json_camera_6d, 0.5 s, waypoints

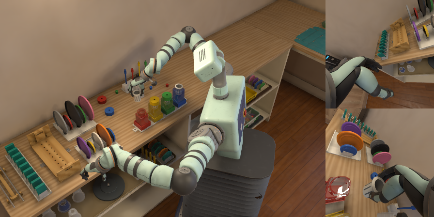R -139 -78 1832, -2 73 68, -100 -2 0, 31, tips 13 16 104, 21 59 106, 5 59 105. L -277 284 1400, 0 73 68, 99 11 -12, 60, tips 13 -3 104, 20 -75 105, 6 -76 105. Base. Camera 1361, 0 -73 -68
{"right": {"position": [-0.139, -0.078, 1.832], "rotation": [-0.015, 0.679, -0.734, -1.000, -0.025, -0.003], "gripper": 0.031, "thumb": [0.013, 0.016, 0.104], "index": [0.021, 0.059, 0.106], "middle": [0.005, 0.059, 0.105]}, "left": {"position": [-0.277, 0.284, 1.400], "rotation": [0.159, -0.671, 0.724, 0.987, 0.108, -0.117], "gripper": 0.060, "thumb": [0.013, -0.003, 0.104], "index": [0.020, -0.075, 0.105], "middle": [0.006, -0.076, 0.105]}, "base": [0.000, 0.000, 0.000]}

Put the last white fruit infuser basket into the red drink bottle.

{"right": {"position": [-0.116, -0.037, 1.782], "rotation": [0.207, 0.662, -0.720, -0.977, 0.102, -0.187], "gripper": 0.016, "thumb": [0.014, 0.027, 0.103], "index": [0.020, 0.053, 0.104], "middle": [0.005, 0.054, 0.103]}, "left": {"position": [-0.277, 0.285, 1.400], "rotation": [0.159, -0.672, 0.723, 0.987, 0.107, -0.117], "gripper": 0.060, "thumb": [0.013, -0.002, 0.105], "index": [0.020, -0.075, 0.105], "middle": [0.006, -0.076, 0.105]}, "base": [0.000, 0.000, 0.000]}
